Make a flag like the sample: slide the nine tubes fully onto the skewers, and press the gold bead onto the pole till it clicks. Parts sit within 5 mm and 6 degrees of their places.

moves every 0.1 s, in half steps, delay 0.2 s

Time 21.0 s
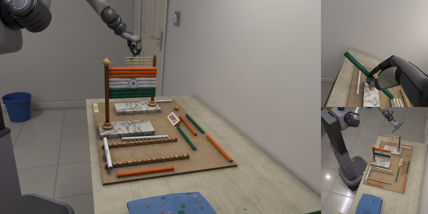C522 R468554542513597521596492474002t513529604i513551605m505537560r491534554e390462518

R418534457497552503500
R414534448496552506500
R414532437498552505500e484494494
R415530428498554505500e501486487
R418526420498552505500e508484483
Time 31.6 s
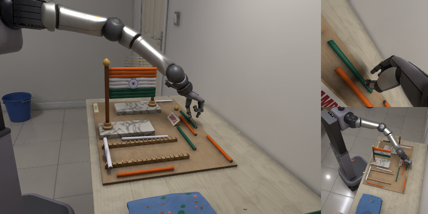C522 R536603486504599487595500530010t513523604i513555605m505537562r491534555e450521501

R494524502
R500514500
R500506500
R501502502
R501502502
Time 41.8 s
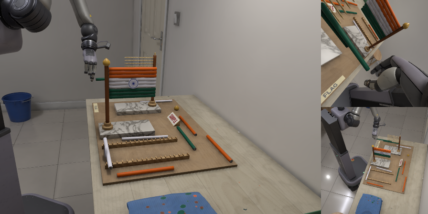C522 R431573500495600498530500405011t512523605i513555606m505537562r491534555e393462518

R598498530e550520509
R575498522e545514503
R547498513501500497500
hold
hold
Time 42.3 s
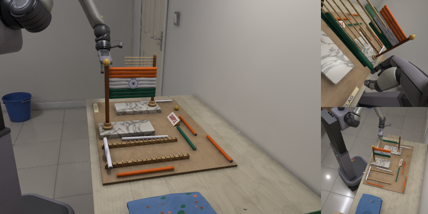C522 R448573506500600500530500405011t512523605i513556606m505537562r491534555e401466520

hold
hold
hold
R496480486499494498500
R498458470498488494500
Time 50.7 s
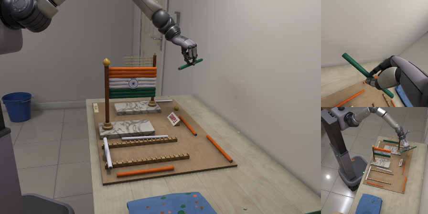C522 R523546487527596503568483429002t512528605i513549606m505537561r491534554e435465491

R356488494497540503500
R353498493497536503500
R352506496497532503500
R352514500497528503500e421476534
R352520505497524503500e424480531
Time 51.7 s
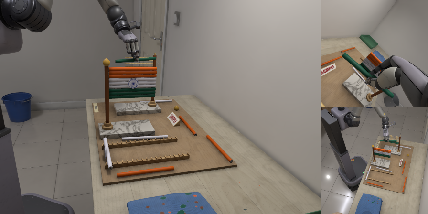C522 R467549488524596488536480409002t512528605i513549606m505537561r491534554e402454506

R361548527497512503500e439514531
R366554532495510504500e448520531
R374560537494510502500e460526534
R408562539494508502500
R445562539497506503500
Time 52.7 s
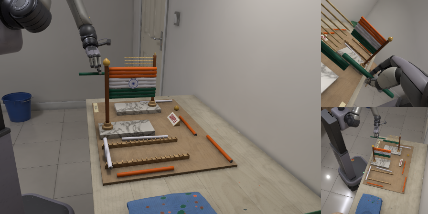C522 R438567498521596481526476407002t512528605i513549606m505537561r491534554e390464520

hold
hold
R503502501
R504506500502502499500
R507506501
R507504501
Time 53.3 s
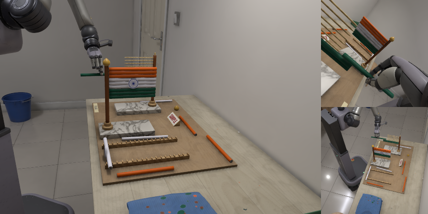C522 R439568498521596481526476407002t512528605i513549606m505537561r491534554e391465521

R511500504
R515498504
R520498507
R529498507
R548500514
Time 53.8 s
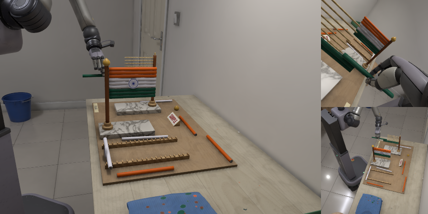C522 R441568499521596482525477406002t512528605i513549606m505537561r491534554e393466521

R567498519e545514504
R577500523e554516503
R577498521499500498500e551516502
R554498514
hold
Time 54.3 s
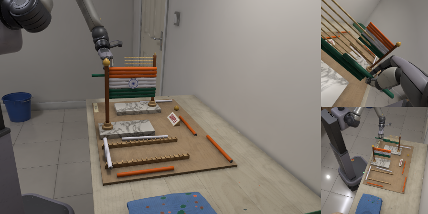C522 R454569503521596482525477406002t512528605i513549606m505537561r491534554e401468522

hold
hold
hold
hold
Rt500502500i500498500
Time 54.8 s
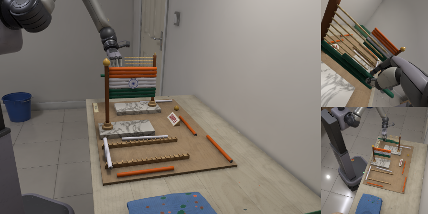C522 R458568504522596481525476406002t512528605i513549606m505537561r491534554e403469522

Rt501500500i500499500
Rt500498500i500501500
Rt500497500i500503500
Rt500496500i500504500
Rt500495499i499506499
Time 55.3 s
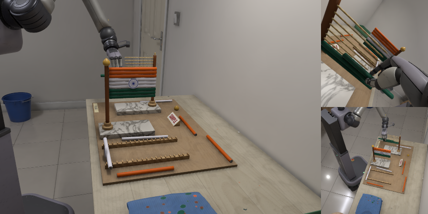C522 R458568504522596481525476406006t512526605i513551606m505537561r491534554e403469522

Rt500497499m500500501r500500501
Ri500502500
Ri500501500
Rr500500501
R478498494
R443500483
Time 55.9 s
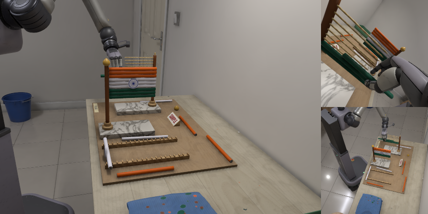C522 R458568504522596481525476406011t512523604i513556606m505537562r491534555e403469522

R406498473
R378498465e427474492
R380502469
R400512480
R433518496
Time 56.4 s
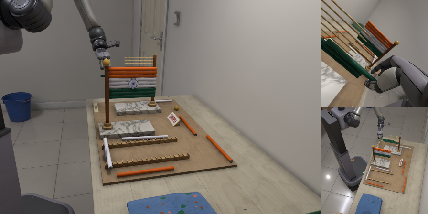C522 R439569499522596482526476406011t512523604i513556605m505537562r491534555e393466522

R463516516
R503510527
R545502533
R572498530e551512507
R578498525
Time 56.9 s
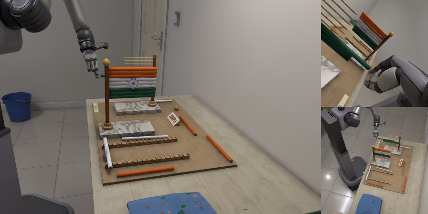C522 R435571502522596481525476406011t512523604i513556605m505537562r491534555e390467523

R566498517
R549498512
R530498509
hold
R505498502
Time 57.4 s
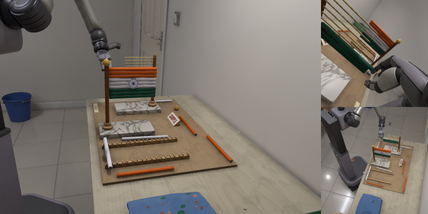C522 R448571506521596481525476406011t512523604i513556605m505537562r491534555e398470524

hold
hold
hold
R492504512501500502500
R493512529503500503500
R518526553
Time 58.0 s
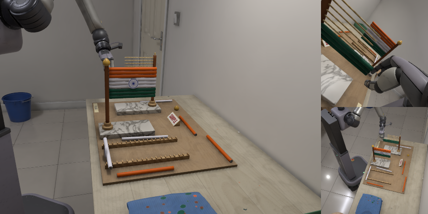C522 R448571507521596482525476406011t512523604i513556605m505537562r491534555e398470524

R550540572506498504500e535552526
R582548580506498504500
R600550581508500503500
R611550572510500502500
R618548562512500502500
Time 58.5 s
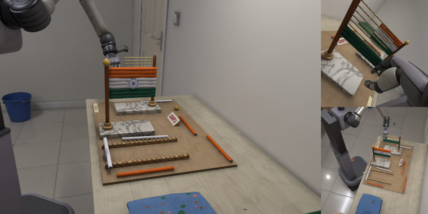C522 R458579519519597484526480406011t512523604i513556605m505537562r491534555e406479529

R623546554514498503500
R626546550519496503500
R626548546521496504500
R622554541522494506500
R603558532519494505500
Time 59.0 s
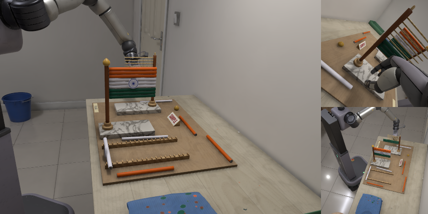C522 R482589532516599494528490404011t512523604i513556605m505537562r491534555e423495528

R577560523516496502500
R547554513
R523544508506498499500
R510526502
hold
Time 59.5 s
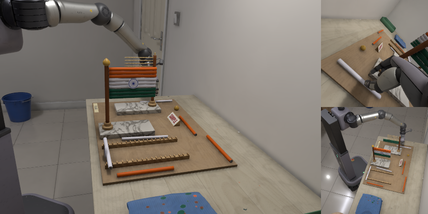C522 R497601537513599503530499405011t512523604i513556605m505537562r491534555e433513522

hold
hold
hold
R497514499502500499500
R498530501
R500542500
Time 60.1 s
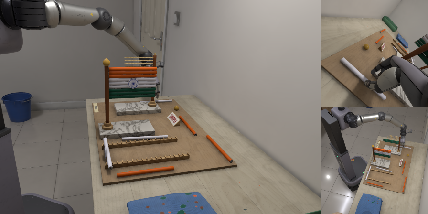C522 R498602537513599504530500405011t512523604i513556605m505537562r491534555e434515522

R499542498
R499528498
R497514499
hold
hold
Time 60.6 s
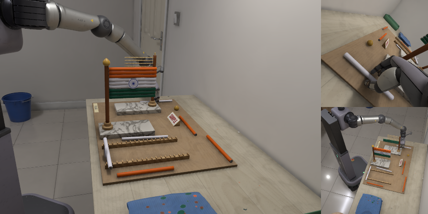C522 R498609537514599505530500405011t512523604i513556605m505537562r491534555e434523520

Ri500499500
hold
Rt500503501i500496500
Rt500504501i500495500
Rt500504500i500494500
Rt501506500i501494500
Rt501506500i501494500
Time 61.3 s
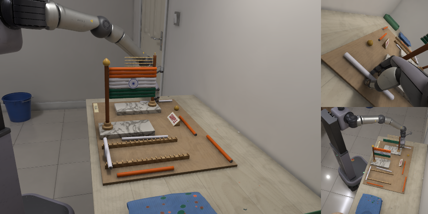C522 R498609538514599505530501405007t512525605i513552606m505537562r491534555e434523520

Rt501506500i501494500
Rt500504499i500497499
Rr500500499
R497502497m500500499
R497492497t501504499
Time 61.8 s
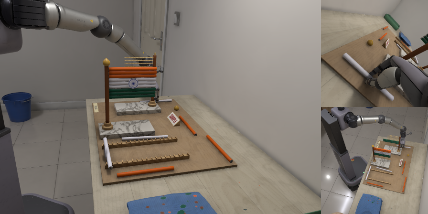C522 R498609538513599505530501405003t512526605i513548606m505537562r491534555e434523520

R495478498r500500499
R488456498
R473434503
R441424506497502499500e472394527
R409422506493504499500e454386530
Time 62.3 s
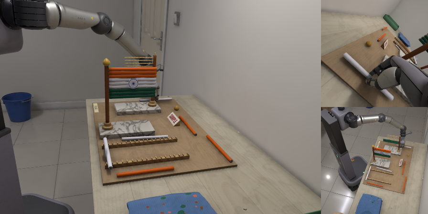C522 R497604538513599505530501405003t512527605i513548606m505537561r491534554e433516522

R386422503487506501500
R376422495482506503500
R376422475483506505500
R380424454486504504500
R385428434
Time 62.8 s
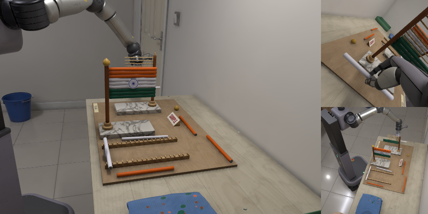C522 R476589537513599497528494404003t513527605i513548606m505537561r491534554e422495528

R390432421496502502500
R392436411501502502500e429392467
R394438406504502500500e430398458
R397440403506500499500e429402450
R398442400508500499500
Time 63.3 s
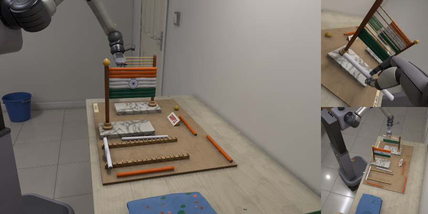C522 R455576523512599495527492404003t513527605i513548606m505537561r491534554e407473524

R401444397508500499500
R407448396509500501500
R434460407508502499500
R465476424508502499500
R497492453
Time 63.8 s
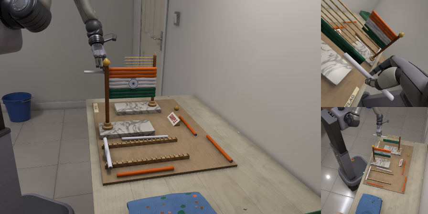C522 R437565501513599502527499404003t513527605i513548606m505537561r491534554e392457513

R515502480503500501500
R518504497e520502500
Re515502500
hold
hold
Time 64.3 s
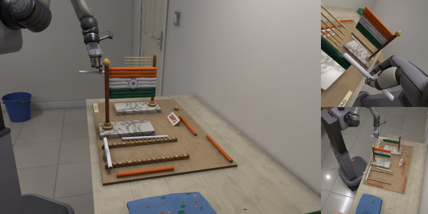C522 R439565498513599504527501404003t513527605i513548606m505537561r491534554e392456511

hold
R502502499499496498500
R504502500499494498500
R509502501
R510500502
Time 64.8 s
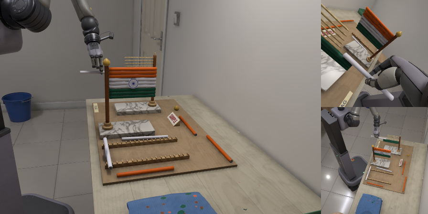C522 R439565498513599504528500404003t513527605i513548606m505537561r491534554e392456511

R514500503
R516500506
R520500507
R528498510
R549498514
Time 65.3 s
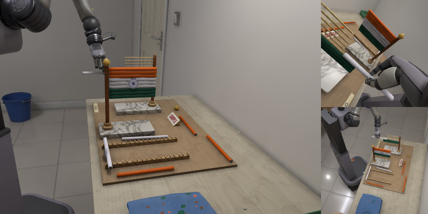C522 R442566498513599504529500404003t513527605i513548606m505537561r491534554e394457512

R570498520e552512504
R579500523e558514503
R575500522e555514500
R552498515
R527498508
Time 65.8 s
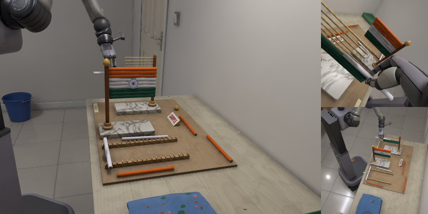C522 R455566502513599504529500404003t512527605i513548606m505537561r491534554e403459513

hold
hold
hold
Rt499503499
Rt500501500i500499500
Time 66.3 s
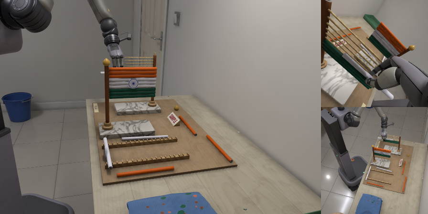C522 R458565503513599504529500404003t512527605i513548606m505537561r491534554e405460513

Rt500499500i500501500
Rt501498500i500502500
Rt501497500i500504500
Rt500496500i499505500
Ri499506500m500500501r500500501
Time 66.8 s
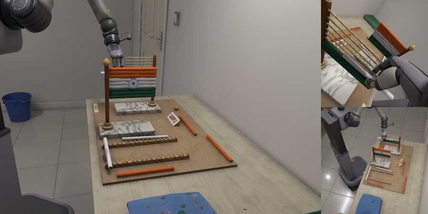C522 R458566503513599504529500404007t513524605i513551606m505537561r491534554e405460513

Rt500499500
hold
Rt500501499r500500501
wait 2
R491498499
R461498491
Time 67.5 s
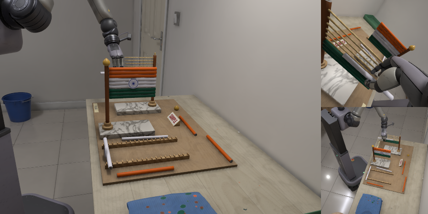C522 R458566503513599504529500404011t512523604i512556606m505537562r491534555e405460513

R423498479
R389498469
R374498465e417478490
R387502475e431484491
R412508492e450492495
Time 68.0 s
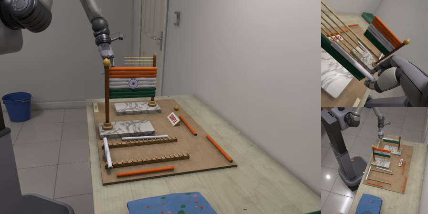C522 R444566499514599504529500404011t512523604i512556606m505537562r491534555e395457513

R446508510
R479508527
R522502532
R560500533
R577498528
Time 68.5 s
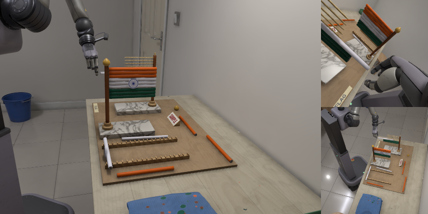C522 R434567501514599504529500404011t512523604i512556606m505537562r491534555e389457513

R575498522
R559498516
R540498511e531506502
R522498506
hold
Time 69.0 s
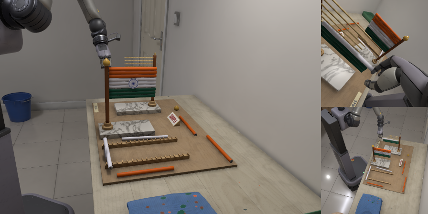C522 R448567506513599504529500404011t512523604i512556606m505537562r491534555e398459514

R503498501
hold
hold
R490486487499494498500t500496500i500504499
R487474471500486496500
R505458452499474492500i500503500
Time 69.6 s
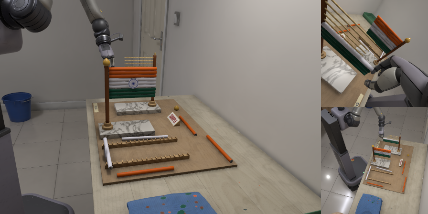C522 R449567506513599504530500404012t512522604i512557605m505537562r491534555e399459514

R529448442501464491500
R554444438499456492500
R570444440499452492500
R579446440497452493500e498488481
R582448443496452495500e509492485
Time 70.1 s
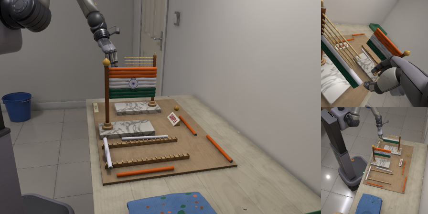C522 R455557495517598508551498414016t512519604i512560605m505537562r491534555e391454509

R580450444495452498500e521494489
R577452447493452499500e526500495
R571456448493452499500
R566460450493452499500
R557464450492452501500e539514509
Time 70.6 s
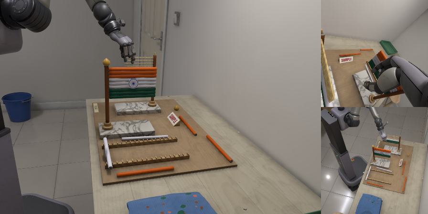C522 R472548485515598510576495435016t512519604i512560605m505537562r491534555e395453507

R550468450493452503500
R542472451493452503500
R538476451493452503500
R531480452491452504500
R528482453491454504500
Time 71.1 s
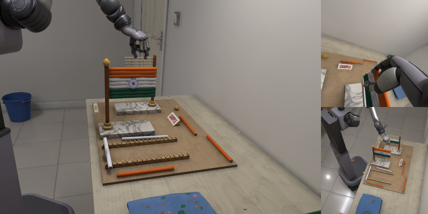C522 R482542475510599510593494464016t512519604i512560605m505537562r491534555e404454506

R523486453491454504500e551494456
R519488453491454504500e549494453
R517490454491452504500e548494449
R513492453491452504500e544494444
R509494455491452504500e542498445
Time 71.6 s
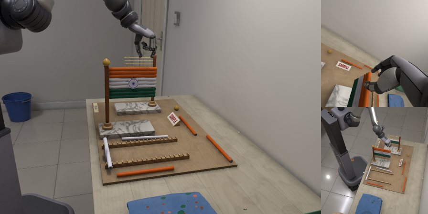C522 R487539465504600506600496499016t512519604i512560605m505537562r491534555e414453498

R506496454491454504500e541506458
R503496462493460503500e538512473
R500498470494468502500e532514484
R498498481496480502500
hold
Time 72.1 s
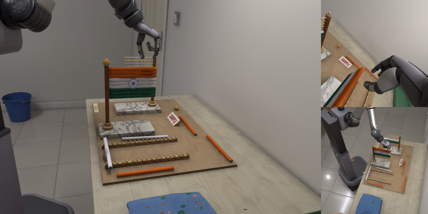C522 R489539457501600502597499526016t512519604i512560605m505537562r491534555e422454490

hold
hold
hold
hold
B493502500
B480504500
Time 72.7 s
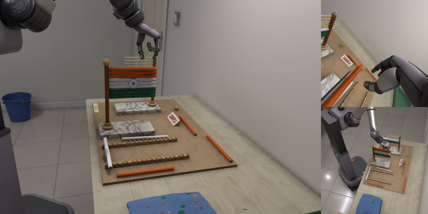C522 R489539456500600501595500530016t512519604i512560605m505537562r491534555e423455489

B466508500
B454511501
B445513501
B440513501
B439514500
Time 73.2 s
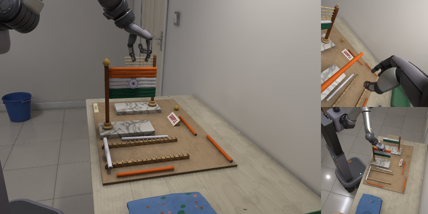C522 R479539440500600501595500530016t512519604i512560605m505537562r491534555e413455473

B441514500
B447512500
B457510500
B470507500
B484504500
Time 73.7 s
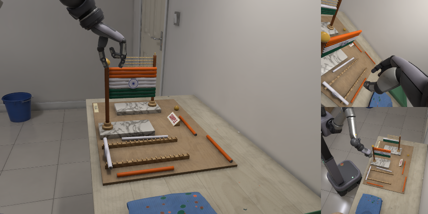C522 R463539414500600501595499530016t512519604i512560605m505537562r491534555e398455448

hold
hold
hold
hold
hold
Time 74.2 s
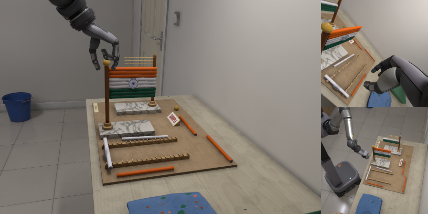C522 R462539412500600500595500530016t512519604i512560605m505537562r491534555e396455445

hold
hold
hold
R499524503
R498552501
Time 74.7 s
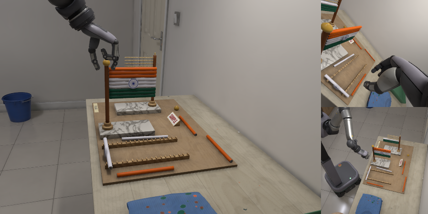C522 R462539411500600501595500530016t512519604i512560605m505537562r491534555e396455444

R498588501
R498612501
R496628502
R496636502
R496638502
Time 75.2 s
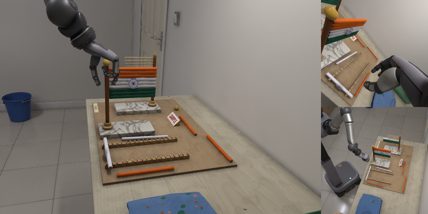C522 R462555411500600501595500530016t512519604i512560605m505537562r491534555e405459440

R496636502498502501500
R496636502
R496634502
R496620502
R498600501
